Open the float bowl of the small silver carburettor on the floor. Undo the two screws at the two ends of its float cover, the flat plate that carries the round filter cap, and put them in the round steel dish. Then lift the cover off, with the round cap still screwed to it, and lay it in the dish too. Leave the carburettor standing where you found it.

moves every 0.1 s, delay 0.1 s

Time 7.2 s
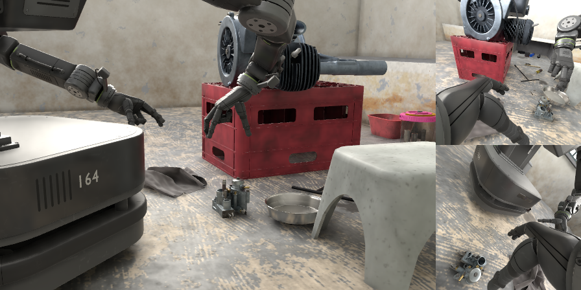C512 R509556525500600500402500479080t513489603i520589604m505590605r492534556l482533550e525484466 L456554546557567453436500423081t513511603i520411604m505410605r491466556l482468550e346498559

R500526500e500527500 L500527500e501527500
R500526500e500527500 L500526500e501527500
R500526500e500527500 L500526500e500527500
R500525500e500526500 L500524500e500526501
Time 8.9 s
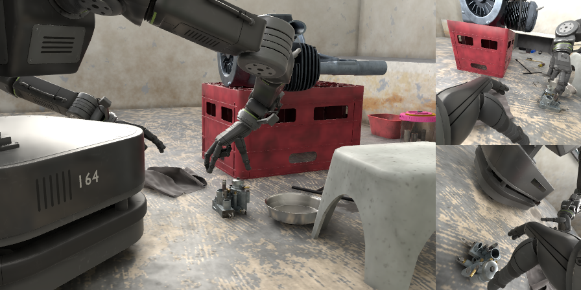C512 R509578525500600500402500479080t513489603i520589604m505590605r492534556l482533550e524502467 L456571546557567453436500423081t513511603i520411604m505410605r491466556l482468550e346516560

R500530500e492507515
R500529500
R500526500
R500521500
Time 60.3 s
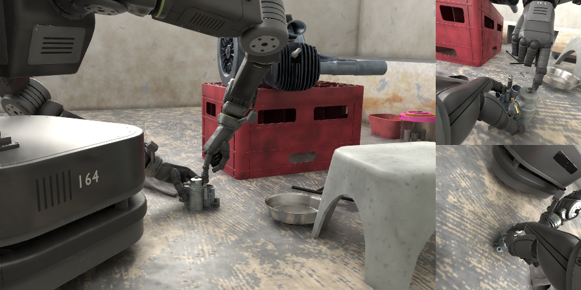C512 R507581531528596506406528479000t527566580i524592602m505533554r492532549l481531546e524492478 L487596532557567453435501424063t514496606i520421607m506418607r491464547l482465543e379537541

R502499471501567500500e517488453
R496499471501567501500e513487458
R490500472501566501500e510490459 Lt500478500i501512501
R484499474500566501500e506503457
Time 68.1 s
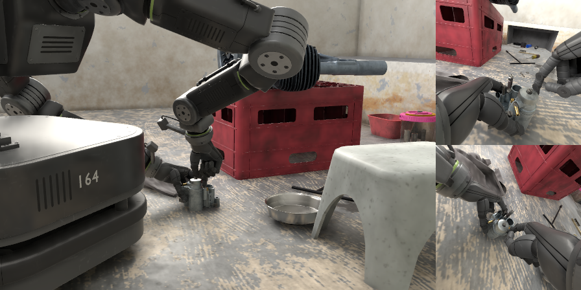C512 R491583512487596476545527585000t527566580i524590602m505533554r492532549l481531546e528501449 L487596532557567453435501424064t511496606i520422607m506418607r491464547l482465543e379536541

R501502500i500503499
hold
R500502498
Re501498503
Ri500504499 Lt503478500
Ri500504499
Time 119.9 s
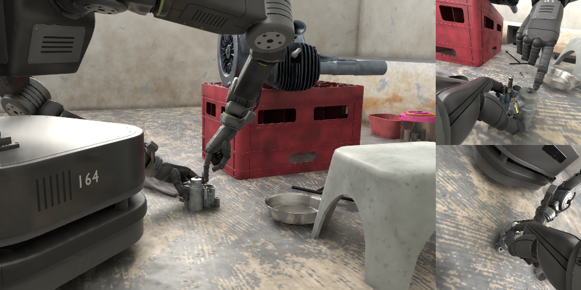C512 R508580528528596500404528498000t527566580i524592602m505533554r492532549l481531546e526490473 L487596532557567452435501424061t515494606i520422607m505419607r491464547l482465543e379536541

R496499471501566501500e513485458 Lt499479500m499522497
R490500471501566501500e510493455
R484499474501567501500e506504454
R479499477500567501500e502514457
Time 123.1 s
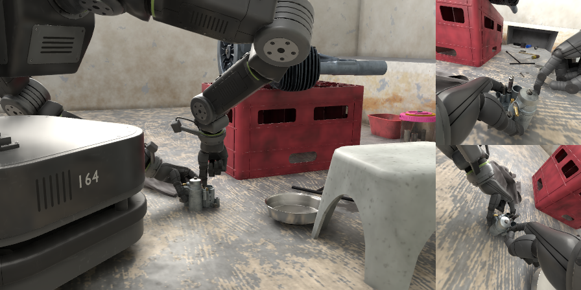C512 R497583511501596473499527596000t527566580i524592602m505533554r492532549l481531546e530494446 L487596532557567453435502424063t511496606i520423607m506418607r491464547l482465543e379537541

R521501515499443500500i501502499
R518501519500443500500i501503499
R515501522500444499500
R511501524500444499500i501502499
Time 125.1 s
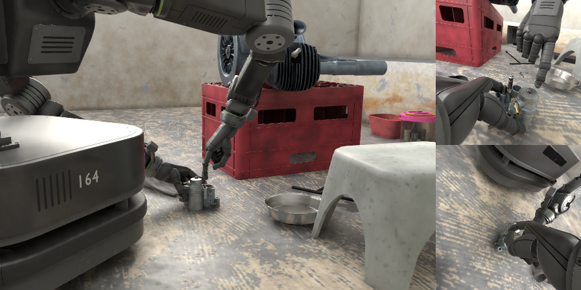C512 R508578529528596504405528488000t527566580i525595600m505533554r492532549l481531546e526490472 L487596532557567452435501424063t514496606i520422607m505419607r491464547l482465543e379536541

Ri499498501
hold
R500499500 Lt501477500
hold
Rt500495506i498500500
Rt498476520i495499501m500501503r500500501
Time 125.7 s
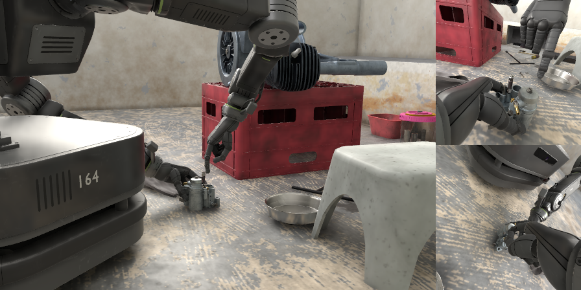C512 R508575528528596502404528493000t527566580i524592602m505533554r492532549l481531546e527488470 L487596532557567452435501424063t514496606i520422607m505419607r491464547l482465543e379536541

Rt493453527i492497502m500502506r500501503l501501501
Rt489438519i492496502m500501506r500500503l501500501 Lt500477500m499521498
Rt488446506i494498501m500502506r500501504l501501503
Rt491466497r500501503
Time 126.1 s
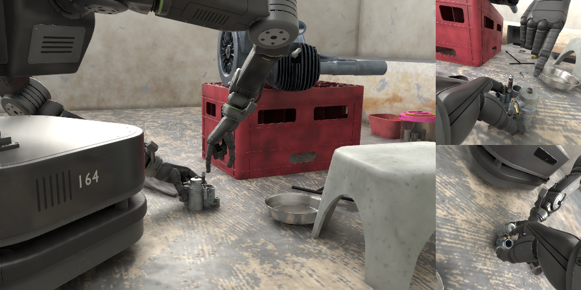C512 R508575528528596502404528493024t522525606i516590604m505535559r492532552l482532546e527488470 L487596532557567452435501424063t514496606i520422607m505419607r491464547l482465543e379536541

Rt494483496i498500500
R500499500500501500500m500501501
R500499500500502500500t499504500i499497501r500501501l500501501
R498500499500509501500t500509498i500492501
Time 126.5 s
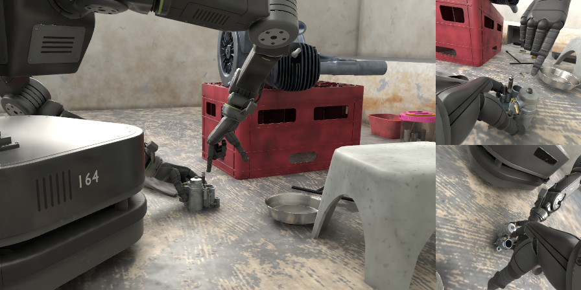C512 R508575528528596502404528493059t513491603i513589604m505536562r492533554l482532549e527488470 L487596532557567452435501424063t513496606i520422607m506419607r491464547l482465543e379536541

R495500499500518503500t500513493i500488496e502500495
R493501498500528504500t500514487i500488492e504497488
R492501498501534505500t500511489i500489487
R492501498502537505500t501511493i500490490
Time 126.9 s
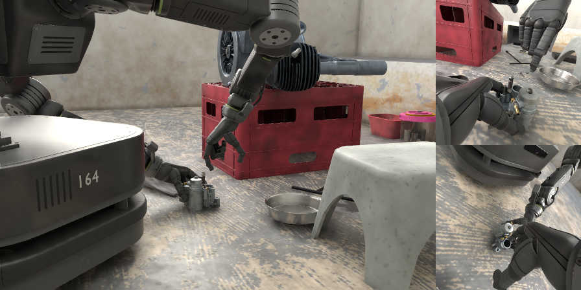C512 R507575528525597497404525510038t513505598i513576601m505537563r492534555l482533550e528488468 L487596532557567453436501424063t513496606i520422607m506419607r491464547l482465543e379537541

R491501498503538506500t501510497i501490494
R491501497503538506500t501508499i501490499
R491501497504538505500t501511499i501489500e504495484
R491502497504539504500t501508500
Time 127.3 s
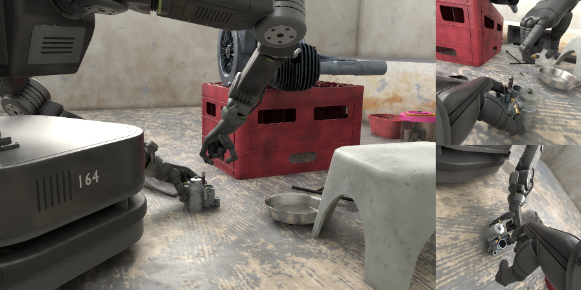C512 R504576527516598490416519551020t514517591i514563591m505537563r492534555l482533550e530488461 L487596532557567453436501424063t513496606i520422607m506419607r491464547l482465543e379537541

R491502497505539504500t501505500i501495500
R490502496505539504500t500501500i500499499
R489502496505538504500t499497499i501494498m500500499r500500499
R489503497506538503500t499496500i500498500m500500499r500500501
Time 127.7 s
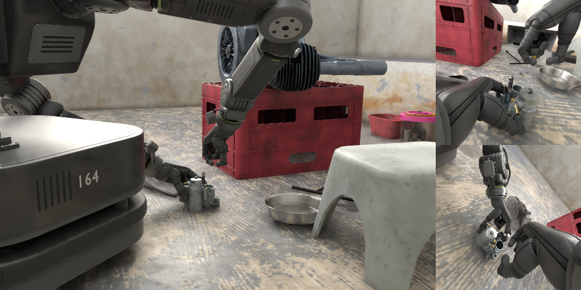C512 R501577526507599490447513584008t515525591i515555592m505537563r492534555l482533550e531486456 L487596532557567452435501424063t513496606i520422607m506419607r491464547l482465543e379536541

R491504497506539502500t500501500i500500501m501500500r500500501 Lt500477499i500512501
R493505497507539501500t501507498i501495498m500500499r500500499l500500499
R494506498507538500500t501501500i500500501m500500501r500500499l501500500
R494508498506532499500t500502499i500497499
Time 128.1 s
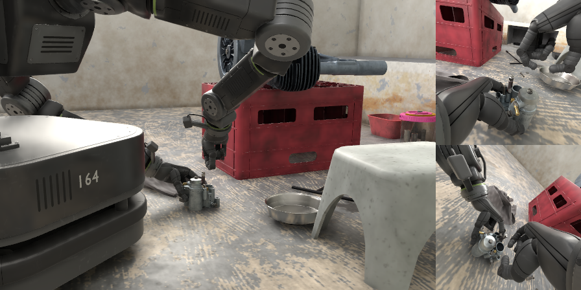C512 R497578525500600494488506599007t514525590i515553591m506536562r492534556l482533550e530495448 L487596532557567453436501424061t512494606i520422607m506419607r491464547l482465543e379536541

R495509499505524499500t500499501i499503501m500500501r500500501
R497507499503514499500l500500501
hold
hold
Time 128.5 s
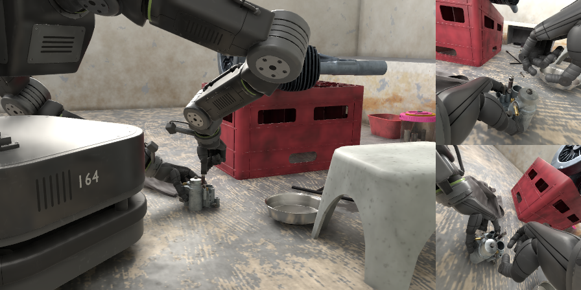C512 R495581525500600500519500598006t514526590i515553591m505536562r492534555l482533550e527503445 L487596532557567453436501424061t512494606i520422607m506419607r491464547l482465543e379536541

hold
hold
R499507500
R498513500
R498518500 Lt502479500i499513501m498522497
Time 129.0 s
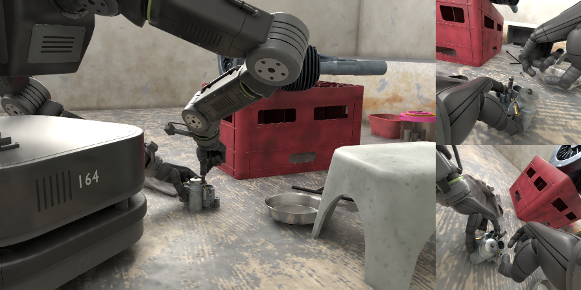C512 R495582525500600500521500598006t514526590i515553591m505536562r492534556l482533550e527504445 L487596532557567453436501424061t512494606i520422607m506419607r491464547l482465543e379536541

R499518499
R500515499
R500511500
R500507500e499502505
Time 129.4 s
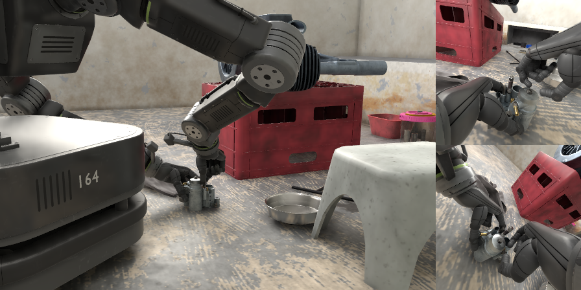C512 R495588524500600500521500598006t514526590i515553591m505536562r492534556l482533550e526507446 L487596532557567453436501424062t512495606i520423607m506419607r491464547l482465543e379536541

R500504500
R500502500
hold
hold
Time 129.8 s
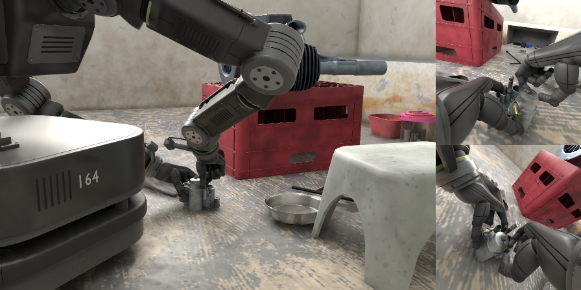C512 R495590524500600500521500598006t514526590i515553591m505536562r492534556l482533550e525507447 L487596532557567452435501424062t512495606i520423607m506419607r491464547l482465543e379536541

hold
Rt500505500i501495500
hold
hold
Rt500502500i500495500
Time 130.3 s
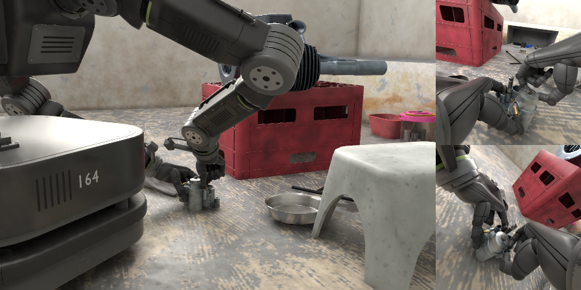C512 R495590524500600500521500598001t515530590i516549592m505536562r492534556l482533550e525508447 L487596532557567452435501424062t512495606i520423607m506419607r491464547l482465543e379536541

Rt500502500i500495500 Lt503478500
Rt500498499i500499499
Rt500499499m500500498r500500498l500500498
hold
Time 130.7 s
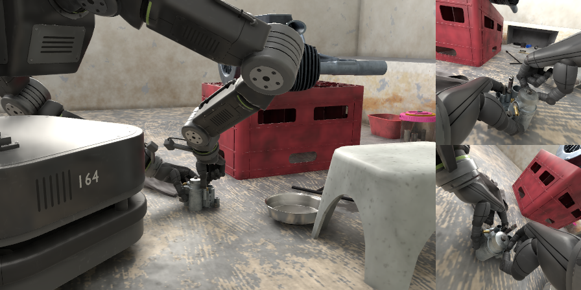C512 R495590524500600500521500598000t514529590i515548592m505536562r492534556l482533550e525507447 L487596532557567452435501424062t512495606i520423607m506419607r491464547l482465543e379536541

Rt500502499i500497499m500500497r500500497l500500498
Rt500502500
Rl500500499
Rm500500499
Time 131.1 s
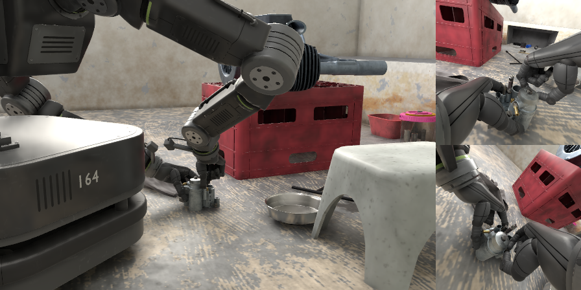C512 R495590524500600500521500598000t514530590i515547591m505536559r492534553l482533548e525508447 L487596532557567452435501424062t512495606i520423607m506419607r491464547l482465543e379536541

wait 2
R500498500
R500497500 Lt504477500
R500496500
R500495500
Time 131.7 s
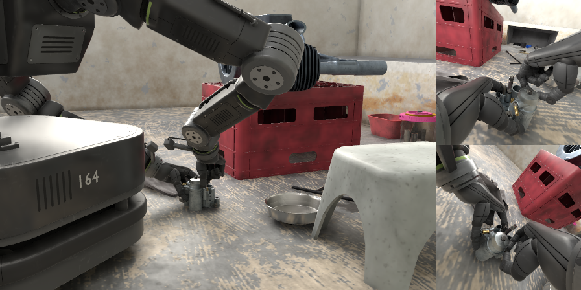C512 R495590525500600500521500598000t514530590i515547591m505537559r492534553l482533548e526507447 L487596532557567452435501424062t512495606i520423607m506419607r491464547l482465543e379536541

R500494500
R500492500
R500491500
R499489500
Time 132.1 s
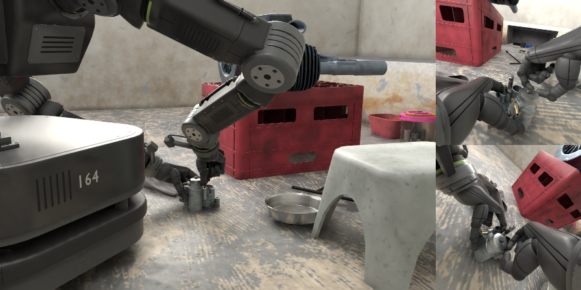C512 R495588525500600500521500598000t514531590i516547591m505536559r492534553l482533548e526507447 L487596532557567452435501424062t513496606i520422607m506419607r491464547l482465543e379536541

R500485500t500501500i500499500
R499483500i500499501m500500504r500500503l501500503
R500486500t500504501i500497501
hold
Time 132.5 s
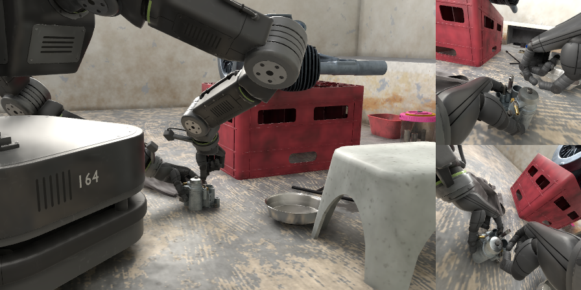C512 R495584524500600500521500598000t514531590i516545591m506536559r492534553l482533548e527504446 L487596532557567452435501424062t513496606i520422607m506419607r491464547l482465543e379536541

Rt500504501
Rt500501499i500498499
Rt501502498i501497498m500500498r500500498l500500498
hold
Rm500500498r500500498l500500498
Rt500502499m500500498r500500498l500500498 L500499500500500500500t501477499
hold
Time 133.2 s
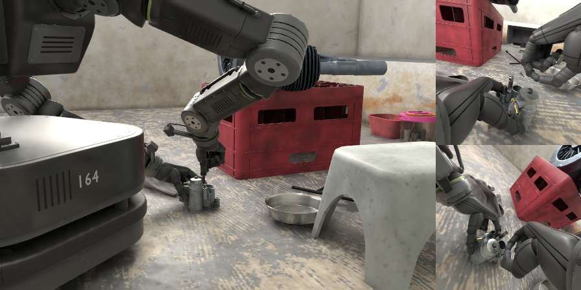C512 R495582525500600500521500598000t515534590i516543592m506536560r492534554l482533549e527504445 L487596532557567452435501424062t513496606i520422607m506419607r491464547l482465543e379536541

hold
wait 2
R501500501
R501502501t500498500i499502500m500500501r500500501l500500501
R501503501t500494500i499508500m500500503r500500502
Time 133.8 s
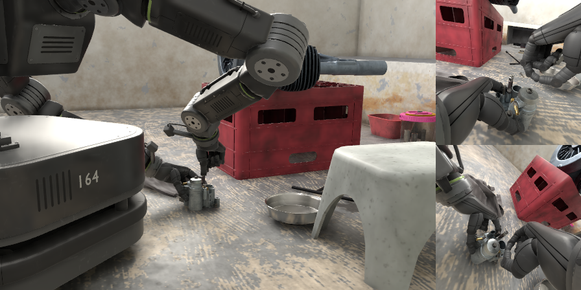C512 R495582525500600500521500598000t514534590i516543592m506536559r492534552l482533547e527504445 L487596532558567452435501424061t513494606i520422607m505419607r491464547l482465543e379537541

R500505501t500492500i498510500l500499502
R500506500i499508500r500500502l500500501
R500507500l500500501
R500508500l500500501
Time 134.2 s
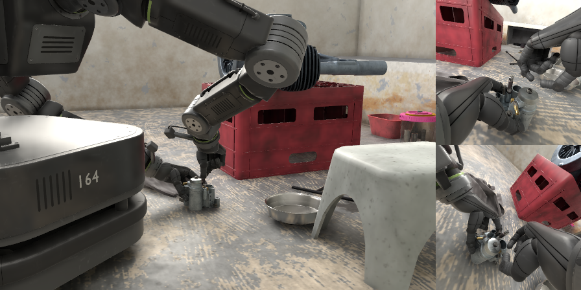C512 R495584525500600500521500598004t514527590i515552592m506536562r492534554l482533549e527504446 L487596532558567452435501424061t513494606i520422607m505419607r491464547l482465543e379537541

R500509500r500500501
R500509500 Lt500479500i500513501
R500508500
R500507500
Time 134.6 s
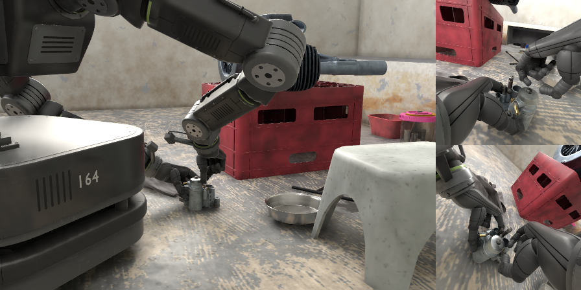C512 R495587525500600500521500598006t514525590i515553592m506536562r492534555l482533550e526506446 L487596532558567452435501424061t513494606i520422607m505419607r491464547l482465543e379537541

R500506500
hold
R500502500
hold
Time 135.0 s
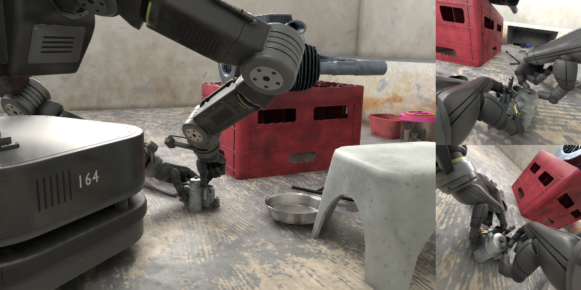C512 R495589525500600500521500598007t514525590i515553592m506536562r492534556l482533550e525507447 L487596532558567452435501424062t512496606i520423607m505419607r491464547l482465543e379537541

hold
hold
Rt500503500i500497500
Rt500505500i500495500
hold
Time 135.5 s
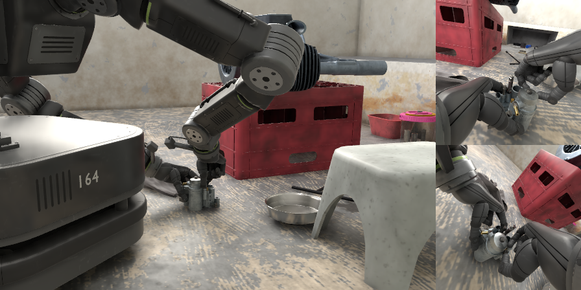C512 R495589525500600500521500598005t514527590i515552592m506536562r492534556l482533550e525508447 L487596532558567452435501424062t512496606i520423607m505419607r491464547l482465543e379537541

Ri501495500
Rt500497500i500495500
Ri500495500
Rt500499500i500499500
